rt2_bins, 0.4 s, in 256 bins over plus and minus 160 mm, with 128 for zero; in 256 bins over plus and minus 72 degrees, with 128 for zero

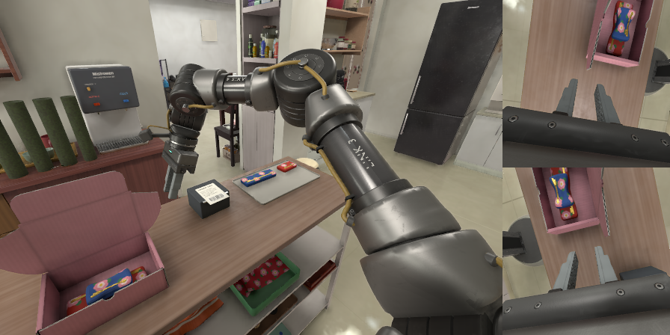R 638 -191 1065, 1 38 -93, 100 -4 0, 28. L 690 201 1065, -1 -39 -92, -100 3 0, 28. Base. Head -38 28. Camera 122 -57 1394, 70 -54 -47, -62 -79 0

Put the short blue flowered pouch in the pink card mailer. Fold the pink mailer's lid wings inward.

0 147 125 130 128 128 128 190 128 128 128 128 128 128 190 128 128 128 128 128
